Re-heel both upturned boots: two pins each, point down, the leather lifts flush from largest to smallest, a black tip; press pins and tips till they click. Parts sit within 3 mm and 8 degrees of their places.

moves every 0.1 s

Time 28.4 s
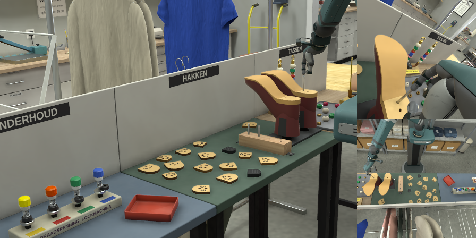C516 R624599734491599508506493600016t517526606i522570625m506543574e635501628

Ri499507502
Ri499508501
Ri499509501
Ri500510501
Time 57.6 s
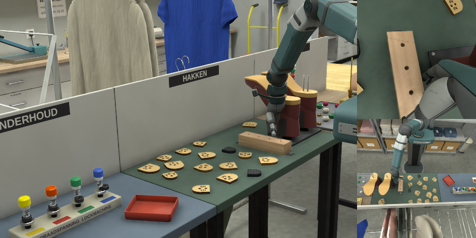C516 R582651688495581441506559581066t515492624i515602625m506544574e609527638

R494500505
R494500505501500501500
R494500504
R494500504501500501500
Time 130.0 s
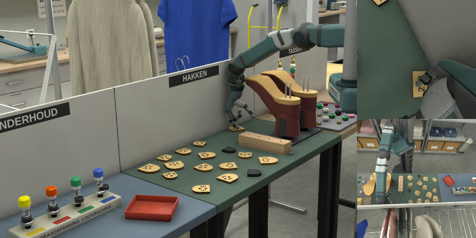C516 R563651747557579479425561527047t515504624i515589625m506543574e613556695

R496501495500490500500
R496501495500492500500
R496502495500493500500
R496502495500493500500
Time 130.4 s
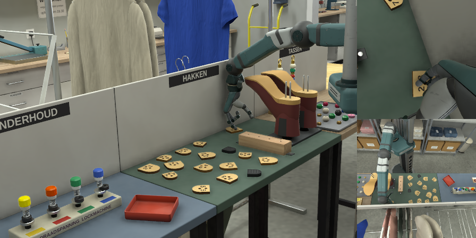C516 R561651745559580487422560517047t515504624i515589626m506543574e611555694

R496502495500494500500
R496502495500495500500
R497502495500496500500
R497502495500497500500
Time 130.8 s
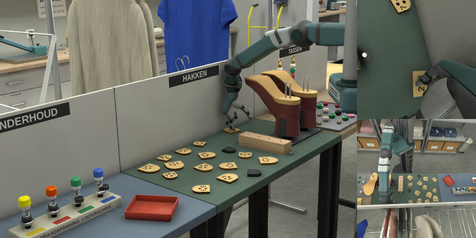C516 R559651743559580492420559512047t515504624i515589626m506543574e610554692

R497502495i500505499
R497502494499499499500
R498502495499499499500
R499502497
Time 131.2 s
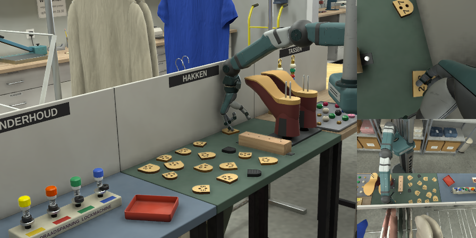C516 R558651742559580493420560510047t515504624i515590625m506543574e609554691

hold
hold
Ri501504499
hold
hold
Ri500503500
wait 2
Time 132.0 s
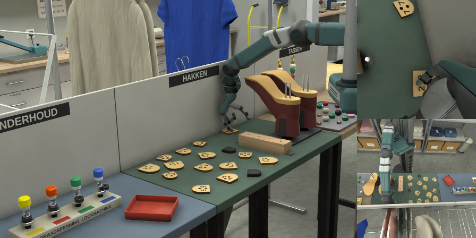C516 R557651741559580493420560510048t515504624i516590625m506543574e609554691

R497502492500499501500i500502501
R493502485501500501500
R492501482501505502500
R492502482501512502500
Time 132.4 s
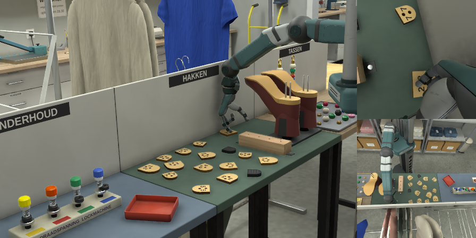C516 R555651736557582493419558513047t515504624i515589626m506543574e608549689

R492502481501517502500
R492502480500519502500i500504499
R492502479500520502500
R492502479500521503500
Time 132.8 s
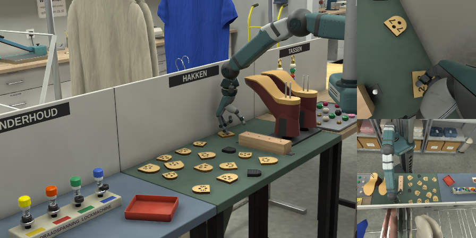C516 R551651729552583481423555532047t515504624i515589626m506543574e606543686

R492502480500521503500
R491502481500520503500
R491502480499520503500
R490501480499521503500
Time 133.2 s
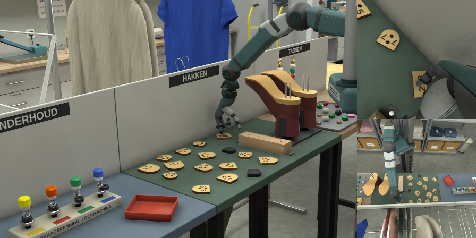C516 R546652719537586466435551557047t515504624i515590625m506543574e604538682

R490501481498521502500
R489501481497521501500i501503500
R489501481497520501500
R489502482498519501500i501502500
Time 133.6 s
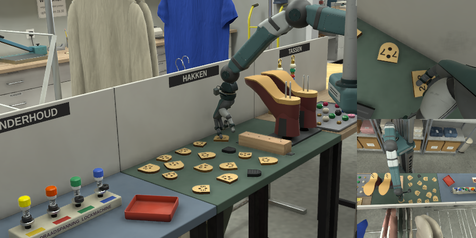C516 R541652711522586454453551572048t515504624i515591625m506543574e603535679

R491502485498515501500
R494502490498511500500
R497502494499506500500
hold
